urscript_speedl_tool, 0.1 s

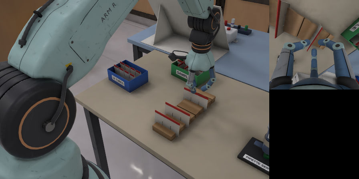R 186 554 742, 0 100 0, 69 0 72, 26, tips 0 -21 146, 19 11 146, -18 11 146. Camera 644, -4 60 80, 100 6 0

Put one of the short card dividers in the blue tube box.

speedl(in_tool([-0.001, -0.010, 0.031, 0.00, 0.00, 0.00]), a=5)
rq_move(218)
set_thumb([0.000, 0.048, 0.000])
set_index([-0.032, -0.020, 0.000])
set_middle([0.039, -0.022, 0.000])
